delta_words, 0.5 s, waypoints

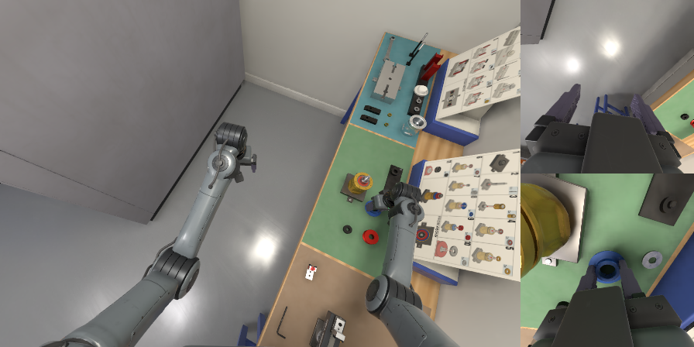R 486 910 198, 0 100 0, 100 0 -1, 43. L -75 711 299, 0 100 0, 100 0 -2, 94. Base. Camera 928, 0 93 36, 100 0 0

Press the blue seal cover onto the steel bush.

R left 1 up 19 tipaway 0 close 10 L right 0 B500500500
